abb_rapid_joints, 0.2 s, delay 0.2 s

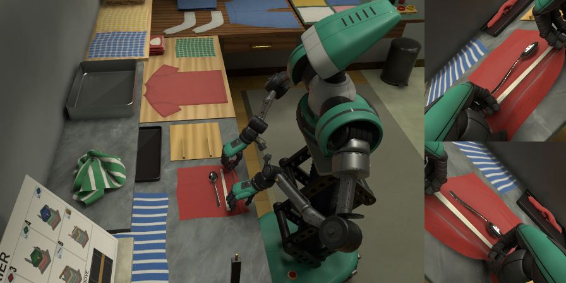R joints 21 43 -58 130 4 -78 57, 368 -69 39, 1 -1 -100, 98 21 1, 0, tips 16 43 122, 20 56 124, 4 55 124, -13 53 122, -27 55 109. L joints 27 59 -66 135 8 -68 68, 357 122 34, 1 -1 -100, -98 18 -1, 33, tips 15 -23 124, 21 -71 125, 4 -71 125, -13 -71 122, -28 -73 110. Torso joints 288. Base. Camera 538 1084 1210, -6 -75 -66, -100 8 0
T_ROB_R: MoveAbsJ [21.2,42.6,-58.5,130.2,3.9,-77.6,56.9], vmax, fine, tool0;
T_ROB_R: g_MoveTo 0.0;
T_ROB_R: Set_thumb [15.7,43.1,122.0];
T_ROB_R: Set_index [20.4,56.4,124.5];
T_ROB_R: Set_middle [4.4,55.1,123.9];
T_ROB_R: Set_ring [-12.6,52.7,121.8];
T_ROB_R: Set_little [-27.0,54.7,109.4];
T_ROB_L: MoveAbsJ [27.2,58.8,-65.8,134.7,7.5,-68.4,67.6], vmax, fine, tool0;
T_ROB_L: g_MoveTo 32.9;
T_ROB_L: Set_thumb [14.7,-22.8,124.2];
T_ROB_L: Set_index [21.0,-70.7,125.3];
T_ROB_L: Set_middle [3.8,-70.8,125.4];
T_ROB_L: Set_ring [-12.5,-71.4,121.8];
T_ROB_L: Set_little [-27.8,-72.7,109.6];
Set_torso [287.7];
Set_base [0.0,0.0,0.0];

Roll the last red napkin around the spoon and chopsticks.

T_ROB_R: Set_thumb [16.9,49.3,119.9];
T_ROB_R: Set_index [20.7,51.3,122.7];
T_ROB_R: Set_middle [4.7,54.7,123.2];
T_ROB_R: Set_ring [-12.6,52.6,121.8];
T_ROB_R: Set_little [-27.1,54.6,109.4];
T_ROB_L: MoveAbsJ [26.4,58.1,-66.3,133.5,6.1,-67.7,68.0], vmax, fine, tool0;
T_ROB_L: g_MoveTo 33.2;
T_ROB_L: Set_thumb [14.9,-22.5,124.3];
T_ROB_L: Set_index [21.0,-70.8,125.2];
T_ROB_L: Set_middle [3.8,-71.2,125.3];
T_ROB_L: Set_ring [-12.5,-71.7,121.7];
T_ROB_L: Set_little [-27.9,-72.9,109.6];
Set_base [-0.1,0.0,0.0];
